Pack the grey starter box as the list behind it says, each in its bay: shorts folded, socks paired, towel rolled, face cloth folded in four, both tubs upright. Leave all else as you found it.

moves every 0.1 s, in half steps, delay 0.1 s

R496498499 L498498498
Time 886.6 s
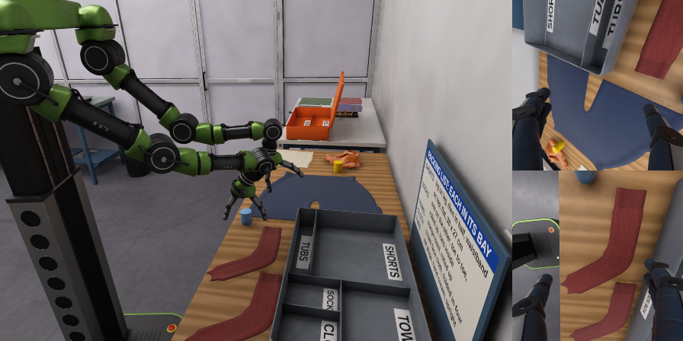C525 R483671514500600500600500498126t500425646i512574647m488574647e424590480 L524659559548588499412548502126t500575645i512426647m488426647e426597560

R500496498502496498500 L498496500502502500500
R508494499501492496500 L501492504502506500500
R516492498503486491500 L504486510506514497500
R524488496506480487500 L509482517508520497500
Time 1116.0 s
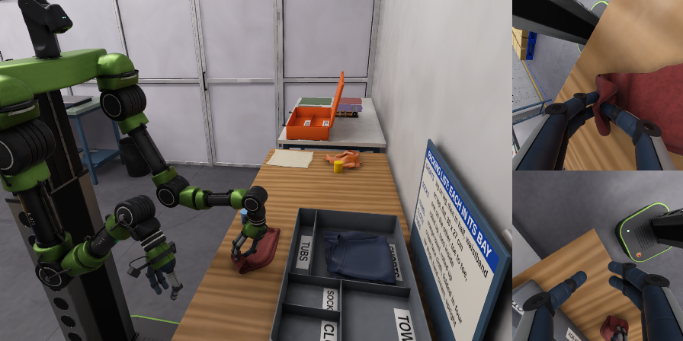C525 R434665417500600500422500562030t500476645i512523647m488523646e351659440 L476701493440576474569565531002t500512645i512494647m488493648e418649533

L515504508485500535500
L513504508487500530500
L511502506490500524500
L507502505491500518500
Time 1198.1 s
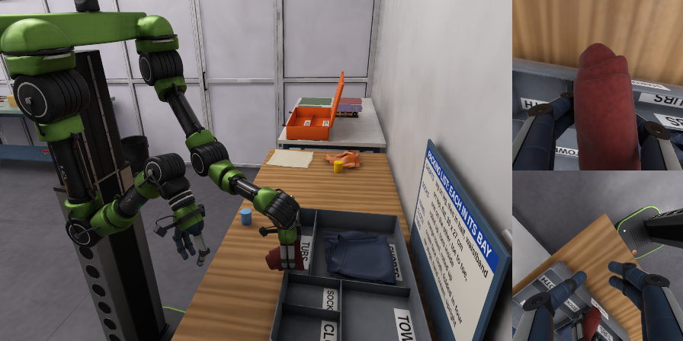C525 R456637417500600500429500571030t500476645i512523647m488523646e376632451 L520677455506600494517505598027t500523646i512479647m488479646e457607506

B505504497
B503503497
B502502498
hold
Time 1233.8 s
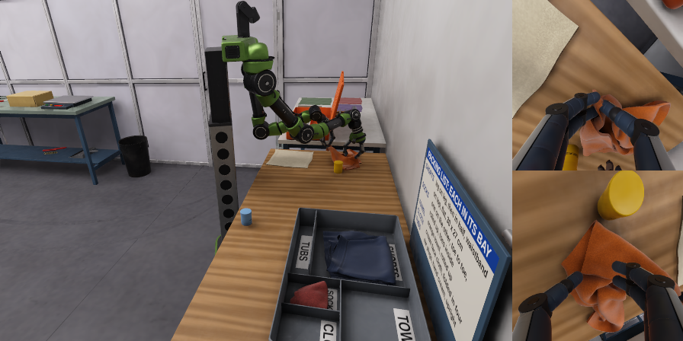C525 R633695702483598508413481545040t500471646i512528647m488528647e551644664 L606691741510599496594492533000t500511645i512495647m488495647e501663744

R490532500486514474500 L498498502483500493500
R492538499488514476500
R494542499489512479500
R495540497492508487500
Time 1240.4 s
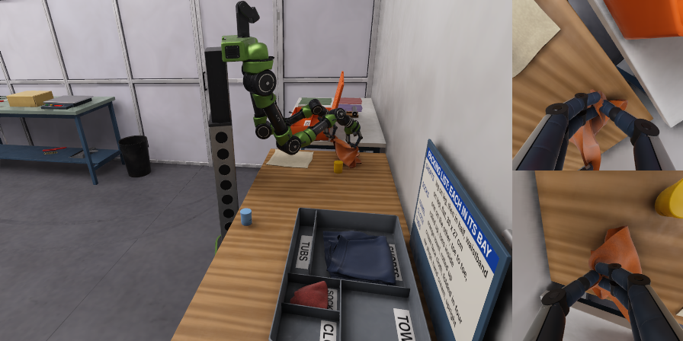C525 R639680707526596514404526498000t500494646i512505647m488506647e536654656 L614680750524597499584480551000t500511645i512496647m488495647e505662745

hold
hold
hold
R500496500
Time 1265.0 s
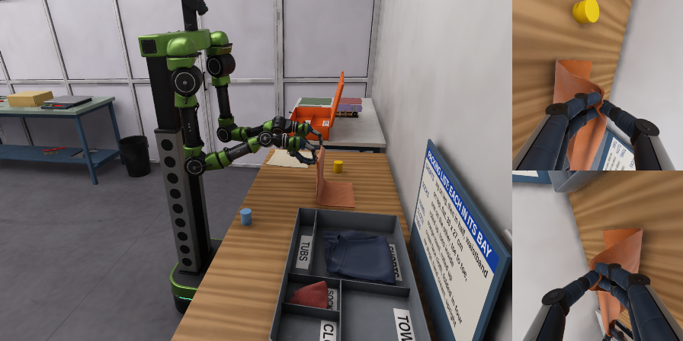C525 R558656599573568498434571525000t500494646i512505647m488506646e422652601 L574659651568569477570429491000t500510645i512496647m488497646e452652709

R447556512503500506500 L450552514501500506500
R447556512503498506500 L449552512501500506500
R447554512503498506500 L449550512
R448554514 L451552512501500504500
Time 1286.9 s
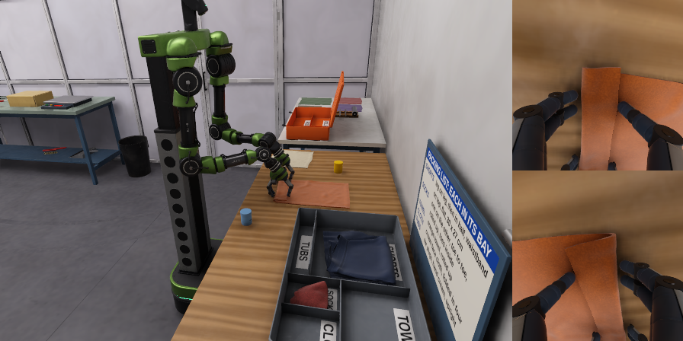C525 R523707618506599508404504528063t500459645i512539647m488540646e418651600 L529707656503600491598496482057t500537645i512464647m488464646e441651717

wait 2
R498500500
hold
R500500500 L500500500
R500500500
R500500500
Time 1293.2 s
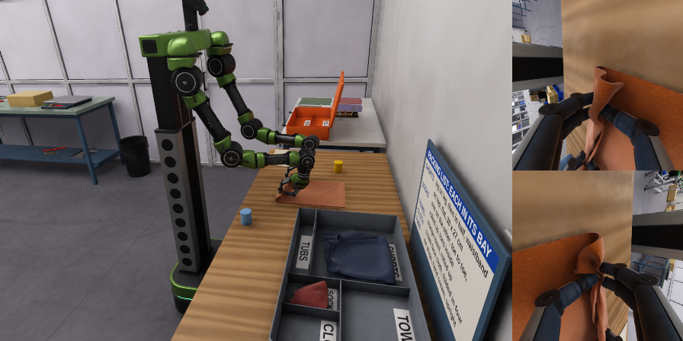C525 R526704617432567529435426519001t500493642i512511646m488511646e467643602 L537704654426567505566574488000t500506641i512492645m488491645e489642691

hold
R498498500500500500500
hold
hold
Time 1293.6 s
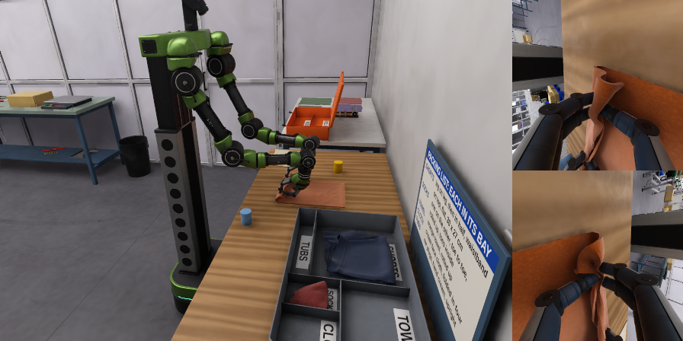C525 R526704617431567529436426519001t500493642i512511646m488511646e467643603 L537704654426567505566574488000t500506641i512492645m488491645e489642691

R500500500501500506500 L500498502501500506500
R502500498504500512500 L502498500502500512500
R504498497505500519500 L506496499503500520500
R506496497508500523500 L506498499506500523500
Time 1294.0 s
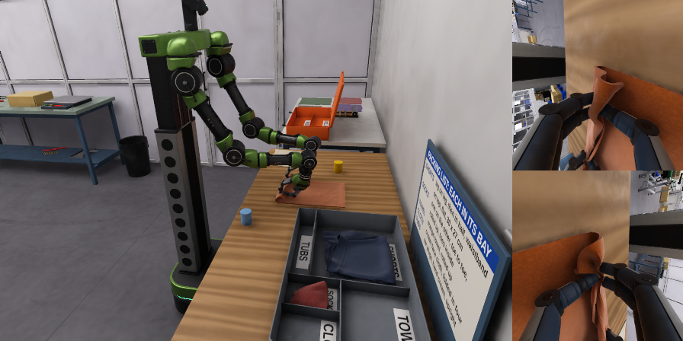C525 R527704617427562530440422517001t500493642i512511646m488511646e471641602 L537704654422562505561578489000t500506641i512491645m488491645e493640689

R506496499508500525500 L508496499506500525500
R506494497508500525500 L506496499504500526500t500485492
R504494497505500521500 L504494499504500524500i500515493
R502494498505500517500 L502494502503500518500
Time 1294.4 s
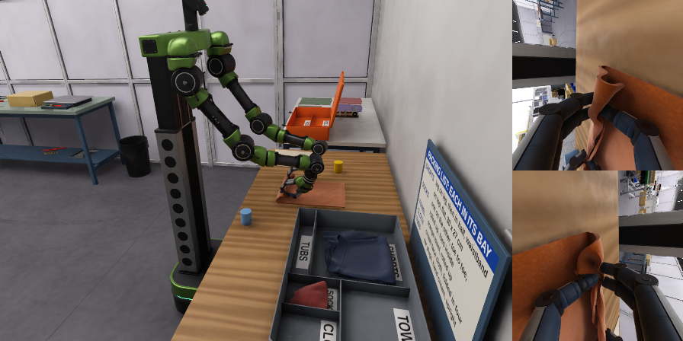C525 R528704617419548533453413513001t500493641i512512646m488511646e482634601 L539704654413548507548588491000t500506641i512491645m488490645e504632685

R500496500502500512500 L500496502502500510500
L498496500501500504500
hold
hold
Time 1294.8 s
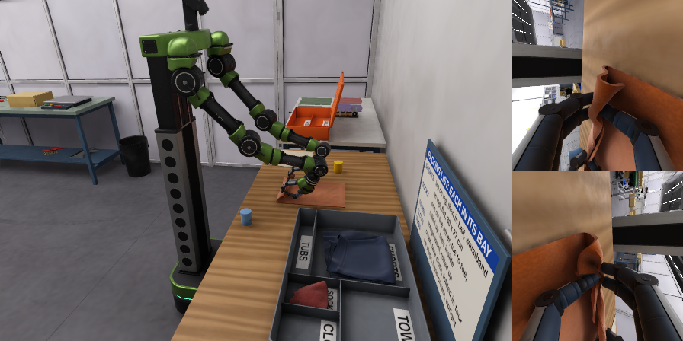C525 R528703617416544533458410512001t500493641i512512646m488512646e487630601 L539703653410544507543590492000t500506641i512491645m488490645e508629684

hold
L498498502
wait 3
R496496499 L496498503
hold
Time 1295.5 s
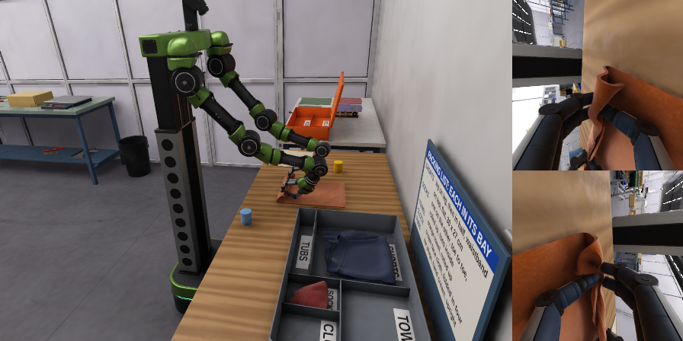C525 R528703617416544533458410512001t500493641i512512646m488512646e487630601 L539703654410544507543590492000t500506641i512491645m488490645e508629684

hold
L498498502
R498498500
R500498500499500492500t500512494i500485493m500486493 L500496502499500492500t500488494i500512494m500512494
R502494500494500477500t500498500i500499498m500499498 L502494502496500476500t500503500i500498499m500499499
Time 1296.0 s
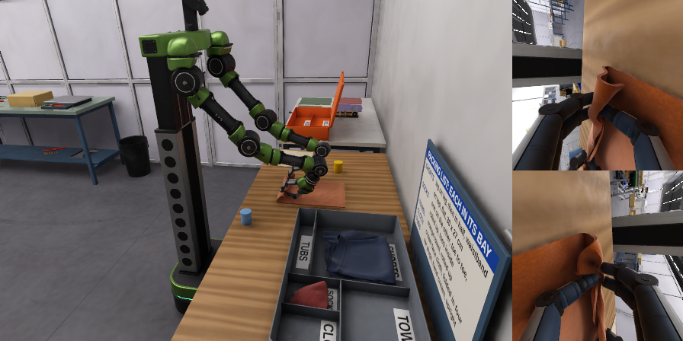C525 R528703617417545533457411513001t500493641i512512646m488512646e486631601 L539703654411545507544589492000t500506641i512491645m488490645e507629684

R502492498490500465500t500481503i500514500m500514500 L502492502494500464500t500520504i500483502m500484502
R500490498488500459500t500475504i500519501m500519501 L500490500494500459500t500526504i500478502m500479501
R502490498487500457500t500475503i500519501m500520501 L502490500491500457500t500525503i500479501m500479501
R504492499487500457500t500487502i500511501m500511501 L504492499491500457500t500513501i500489500m500489500
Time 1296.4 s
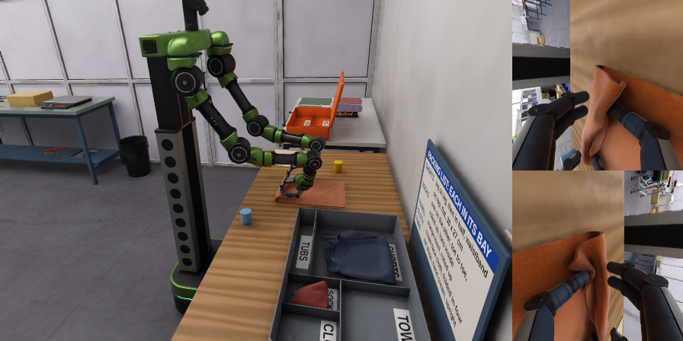C525 R529702616430565529437424518039t500471645i512527647m488528647e472641602 L540702654424565505564576488039t500528645i512473647m488473646e493640689

R506494499487500457500t500496500i500504500m500504500 L506496499491500457500t500504500i500496500m500496500
R506496499487500457500t500501500 L506496499491500457500
R506498499487500457500m500499500 L504498499491500457500
R504500497489500457500 L504498499493500457500
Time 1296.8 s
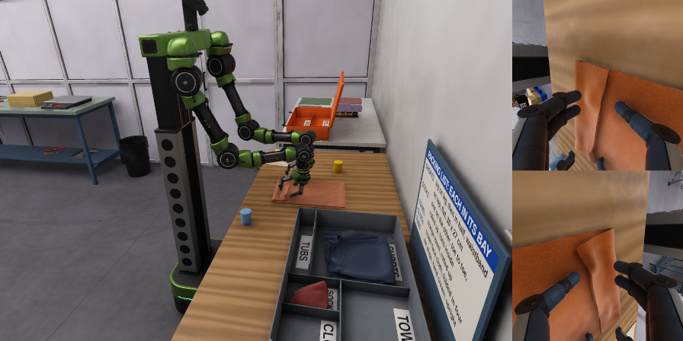C525 R531702616450583523420445524047t500467645i512531647m488531647e458646603 L542702653445583501582555485047t500533645i512469646m488469646e481646694

R504502499489500457500 L504502497493500457500
R504504499487500457500 L504504497493500457500
R504504499487500457500 L504506499491500457500
R502506500487500457500 L502506500491500455500
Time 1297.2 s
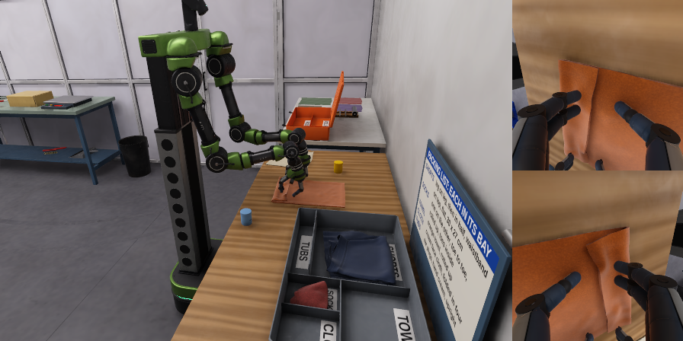C525 R533703615474595517408470527046t500468645i512531647m488531647e445650603 L544703653469595497594530483047t500533645i512469646m488469646e469650700

R498508500487500455500 L498508500491500455500
R494510501487500455500 L496510501491500455500
R494508501490500465500 L494508501492500465500
R496506501495500479500 L496504501497500478500
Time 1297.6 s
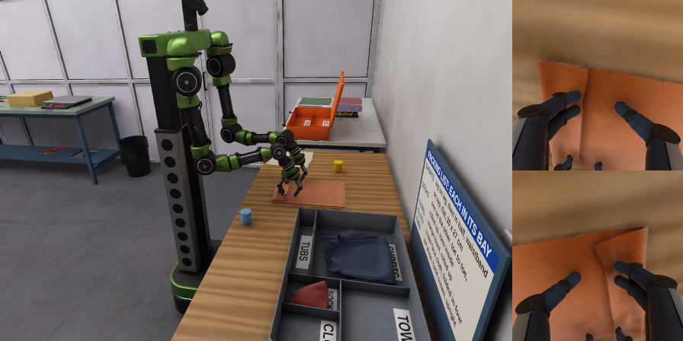C525 R533705615499600509404496528046t500468645i512531647m488531647e432652602 L544705653495600492598504482047t500533645i512469646m488469646e457652706

R500494500 L498494500
R500482500 L500480500
R486466504499500492500 L485466504499500492500
R463454512493500479500 L455456511495500479500
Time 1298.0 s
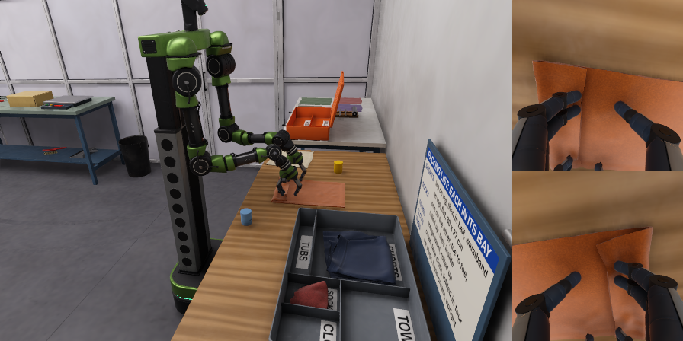C525 R533702615504600508404501528046t500468645i512531647m488531647e429652602 L544702653500600492598499482047t500533645i512469646m488469646e454652708

R454456513492500473500 L445458513494500473500
R465472510 L459472508
L483488505498500490500
R500500500500500498500 L498498500
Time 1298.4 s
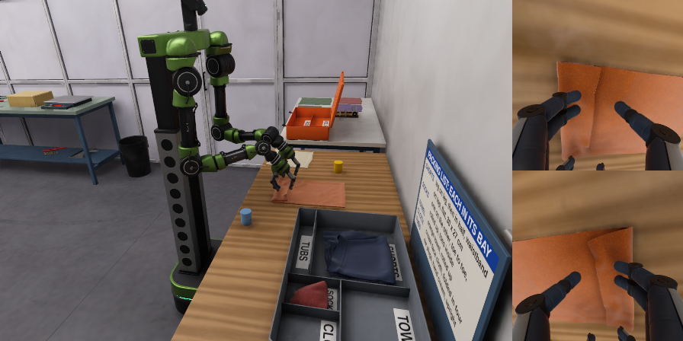C525 R527697617516599505405514528046t500468645i512531647m488531647e418651600 L537697655512599489597486482047t500533645i512469646m488469646e444651715

R504502499
hold
R502506500501500506500 L500508500501500508500
R508520499503498518500 L504520497505502519500
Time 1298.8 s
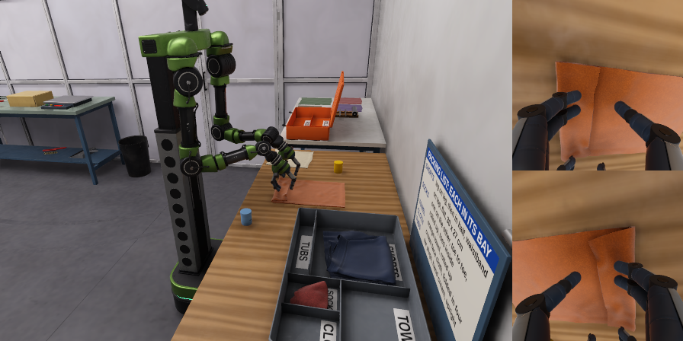C525 R528697617515599505405513528046t500468645i512531647m488531647e419651600 L538697654511599489598487482047t500533645i512469646m488469646e444651715

R517532495507498529500 L512532496509502529500
R524540496508498535500 L515540494509502533500
R522538497507498529500 L513540494508502527500
R510536498 L506536497505502517500
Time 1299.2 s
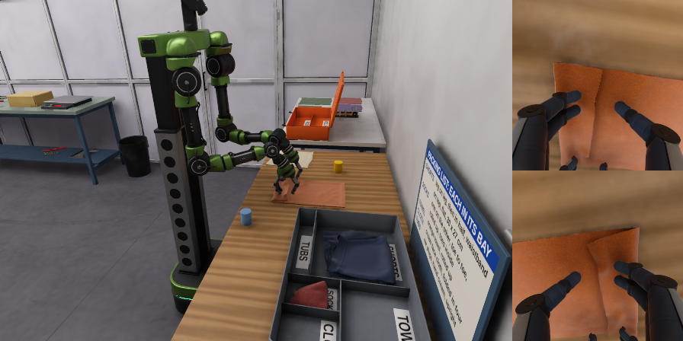C525 R531704616497600509404494527046t500468645i512531647m488531647e431652602 L540704654494600494598505481047t500533645i512469646m488469646e454652708

R500526498 L498526500
hold
hold
hold
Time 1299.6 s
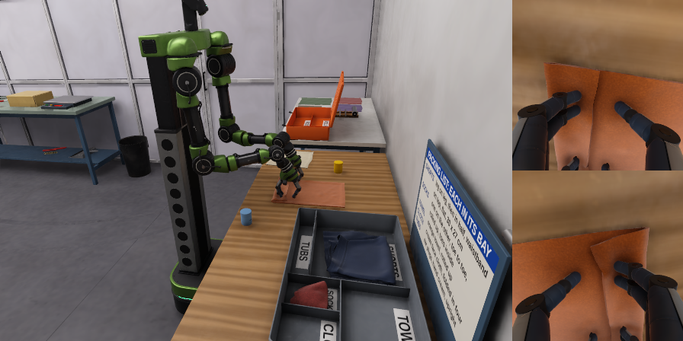C525 R531707616494599509404492526046t500468645i512531647m488531647e432652603 L539707654490599495598509481047t500533645i512469646m488469646e455652707

Lt500499500
hold
hold
R496500503t500496500i500504500m500505500 L496500501500500498500t500505501i500495500m500496500
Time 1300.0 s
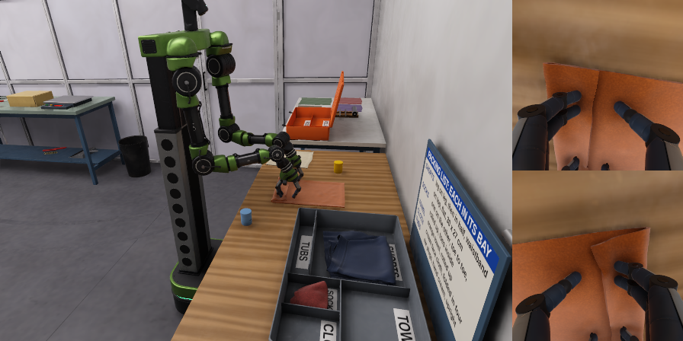C525 R532707616494599509404492526046t500468645i512531647m488531647e432652603 L540707654490599495598509481046t500532645i512469646m488469646e455652707

R494500503t500485500i500514500m500513500 L494500501t500515501i500485500m500487500
R492500503500500498500t500476500i500523500m500518500 L492500501500500498500t500522500i500478499m500484500
R490500502t500476499i500524499m500516500 L490500502500500498500t500522499i500479499
R490500502500500498500t500480498i500519498m500509499 L490500502500500498500t500517498i500484499
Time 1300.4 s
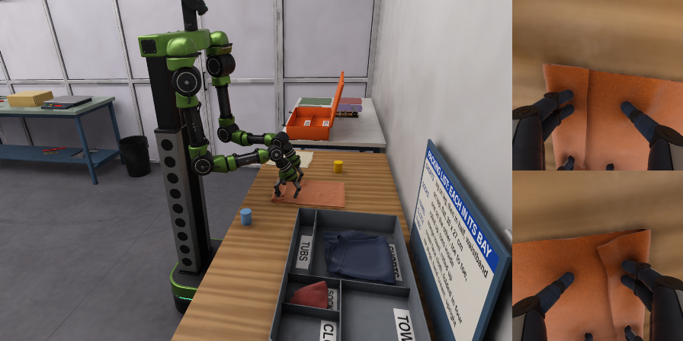C525 R530707616495599509404493526081t500450646i512550647m488546647e431652602 L538707654491599495598508481079t500549646i512451646m488455647e454652708

R492500503i500510498 L492500501500500498500t500511498i500496500
R492500503500500498500t500497500i500500501m500499500 L492500501500500498500t500504499i500502500m500501500
R490500504t500512501i500490501m500494500 L492500501t500490501i500510501m500507500
R490500502t500523501i500483501m500488500 L490500504500500498500t500479501i500515501m500513500
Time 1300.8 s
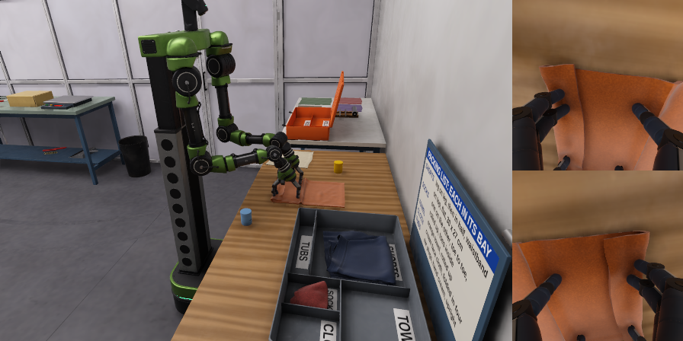C525 R529707617496600509404494526092t500442645i512556646m488547647e429652602 L537707654492600495598506481088t500557644i512448646m488454646e452652709

R490500502t500530499i500478500m500482499 L490500504t500472499i500519500m500517499
R490500502t500523498i500482500m500484499 L488500502t500480499
R490500504500500498500t500514498i500486499m500487499 L490500502t500488499i500512499m500511499
R492500503t500507499i500490499m500490499 Lt500494499i500509499m500509499
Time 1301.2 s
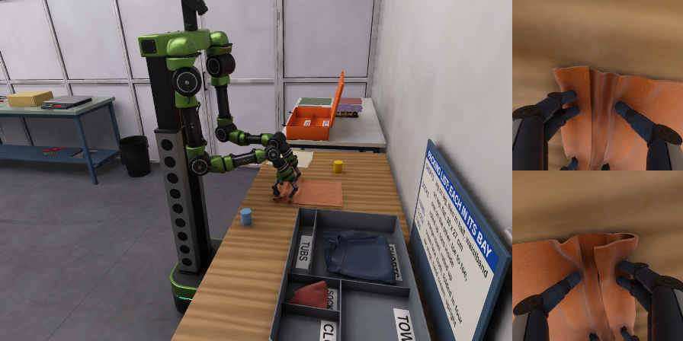C525 R528707617496600509404494526044t500471644i512535646m488530646e428652602 L536707654493600495598506481046t500531644i512465646m488470646e451652710

R494500501 Lt500497500m500506500
R496498501t500501501i500496500m500496500
Lt500500501i500503501m500502501
Rt500499501m500500501 Lt500501501i500502501
R498500500t500499501m500500501
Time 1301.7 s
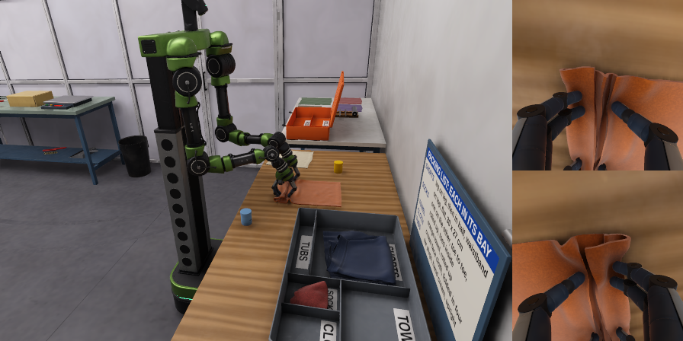C525 R527707617497600509404495526036t500473644i512529646m488524646e427652602 L535707654493600495598506481039t500529645i512471646m488476646e451652710

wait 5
Ri500500501
hold
Rt500499500 Lt500501500
hold
hold
R498494500m500501501 L498492500m500499500
R498484500t500498501i500501500m500504501 L498482500t500501500i500499500m500497500
R498470500t500497501i500502500m500506501 L498470500t500502500m500494500
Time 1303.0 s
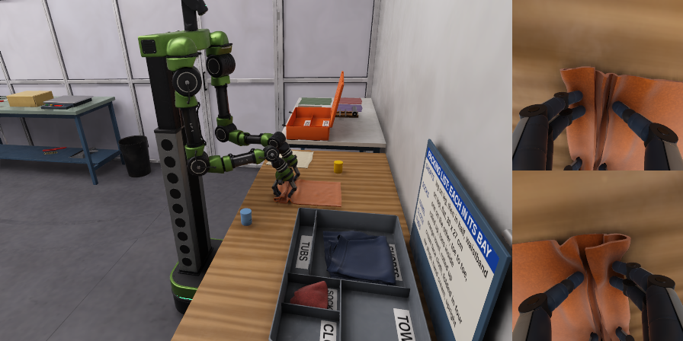C525 R527707617497600509404495526037t500472645i512529647m488524647e427652602 L535707654493600495598506481039t500530645i512471646m488476646e451652710

R500460500t500497501m500506500 L498462500i500498500m500494500
R498468500 L498468500
hold
hold
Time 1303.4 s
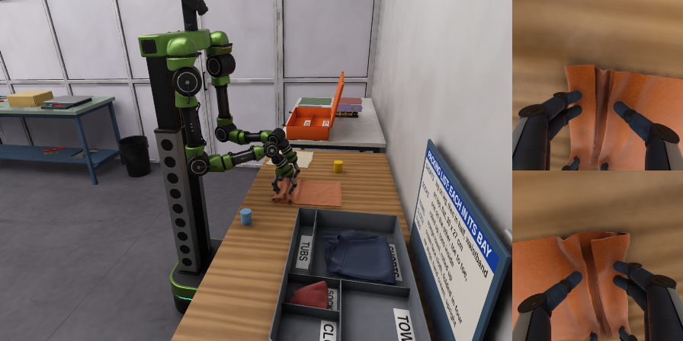C525 R527701617497600509404495526044t500469646i512530647m488530647e427652602 L535701654493600494598506481045t500531645i512470646m488470646e451652710

hold
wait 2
L498498498
L500500498
L500500498
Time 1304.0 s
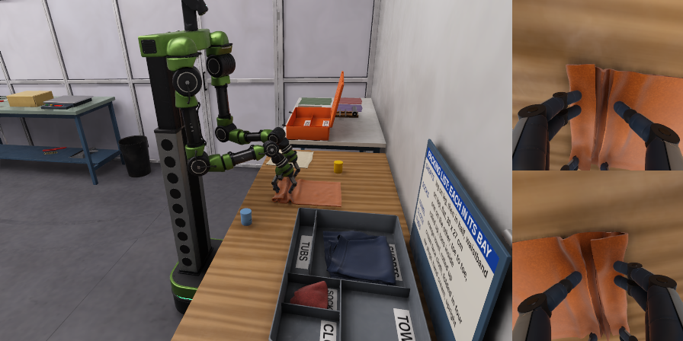C525 R527701617497600509404495526045t500469646i512531647m488531647e427652602 L535701654493600495598506481045t500532645i512469646m488470646e451652710

hold
hold
R486502504497500492500t500505500i500496500m500495500 L482502503499500492500t500497500i500504500m500504500
R475504508496500486500t500506500i500495500 L469504507498498484500t500496500i500505500
R463506510495502481500t500506500i500495500m500495500 L457506511495498481500m500505500
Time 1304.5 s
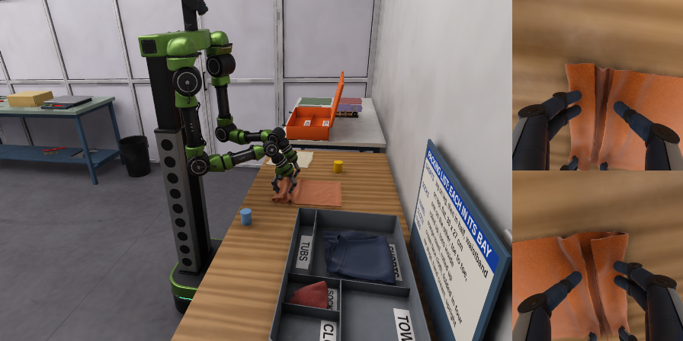C525 R526702617499600508404497526041t500471646i512529647m488529647e424652601 L534701654495600494598503481043t500530645i512471646m488471646e448652712

R461506510495502481500t500505500i500495500m500495500 L455506511495498479500t500496500i500505500m500505500
R461508508495502481500t500502500i500499500m500499500 L457508509495498479500t500496500i500505500m500504500
R465510508495502481500t500506498i500496499m500495499 L459510508497498480500m500504500
R477514506496502486500t500501500i500497500m500497500 L473514506498500486500t500501500i500500501m500500501
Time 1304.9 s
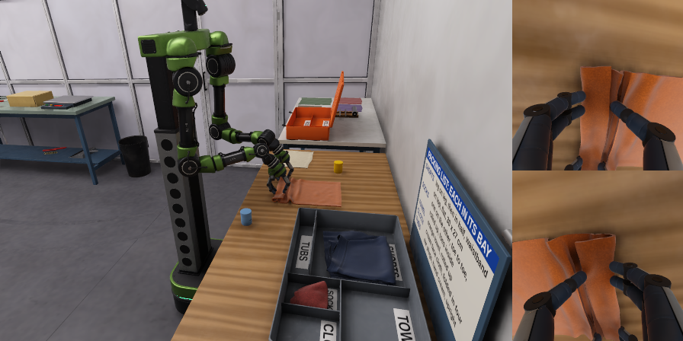C525 R520703619511599504404509527031t500476646i512525647m488524647e413651598 L527703656509599491598490482032t500526645i512477646m488476646e438650721

R488518504t500505498i500497499m500497499 L486518504t500495499i500504499m500504499
R496520501t500507498i500495499m500495499 L496520501t500498501i500501500m500501500
R498522500t500499500i500499500m500500501 L498522500t500496499i500504499m500504499
Rm500501501 Lt500500501i500500501m500500501
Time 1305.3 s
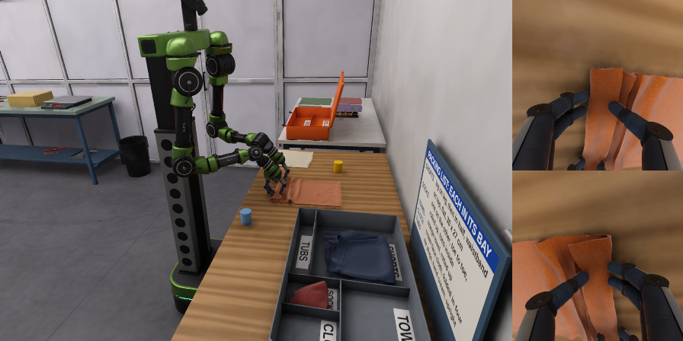C525 R518706620516599503405514528020t500482644i512520646m488520646e411650596 L525706657513599491597486482027t500523645i512479646m488479646e437650723

R498508500t500494502 Li500499500
Rt500496502m500501500
Rt500499501i500502501 Li500499500
hold
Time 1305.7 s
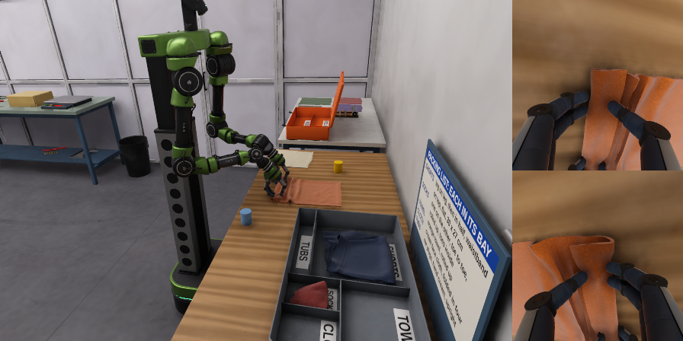C525 R518707620515599503405514528026t500477646i512520646m488520646e411650596 L525707656513599491597486482027t500523646i512478647m488478647e437650723

Rt500505499i500498501m500496500 L500500500t500496500i500504500m500505499
R500502500499500496500t500506499i500497500 L502500500499500496500t500495500i500505500m500506500
R502502500497500492500t500506499i500496500m500495500 L502500500499500492500t500495500i500505500m500506500
R504502497496500490500t500505500i500496500m500495500 L502500500498500490500t500495500i500505500m500505500
R504502497496500488500t500504500m500495500 L504500499498500490500t500495500i500505500m500506500
